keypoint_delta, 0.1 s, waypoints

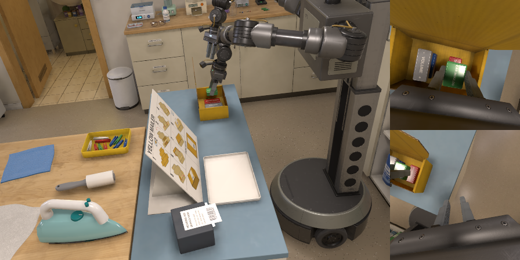R 6 718 1751, -28 94 -21, -61 -1 80, 25. L -3 805 1519, -35 94 -1, -5 -1 100, 44. Base. Camera 882, -6 56 83, 99 11 0

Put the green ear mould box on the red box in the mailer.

R499500499502500496497500504 L500517500500499490499500510 B500500500
